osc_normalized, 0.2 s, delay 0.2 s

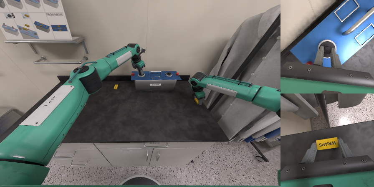R 645 -444 19, 2 -39 -92, -100 -2 -1, 59. L 844 -6 148, 22 -25 -94, -77 -64 -1, 19. Base. Head 0 41. Camera 139 -2 536, 75 0 -66, 0 -100 0

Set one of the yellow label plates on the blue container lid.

[0.000, 0.000, 0.000, 0.000, 0.000, 0.000, -0.02, -0.006, 0.005, -0.010, 0.000, 0.000, 0.000, 1.00, 0.000, 0.000, 0.000, 0.000, 0.000]
